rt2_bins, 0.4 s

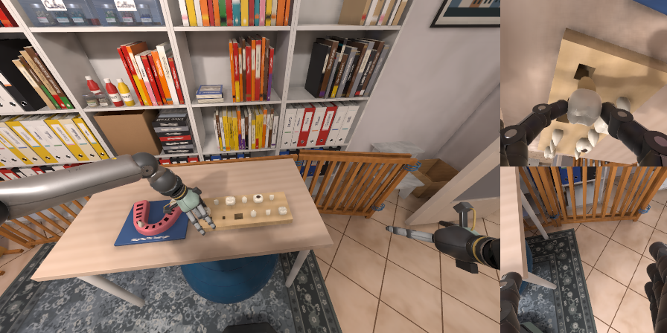R 356 -529 962, 67 -14 -73, -15 -99 5, 126, tips 0 -75 145, 23 74 147, 0 74 147, -23 74 147. L 558 152 841, 11 -38 -92, 96 29 -1, 30, tips 0 25 145, 23 -90 139, 0 -23 147, -23 -90 139. Base. Camera 138 -7 1441, 75 -5 -66, -7 -100 0

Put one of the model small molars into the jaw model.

0 128 128 128 128 128 128 0 128 128 128 128 128 128 128 128 128 128 128 128 133 147 151 128 128 184 224 128 128 128 128 130 129 128 128 128 128 130 129 128 128 128
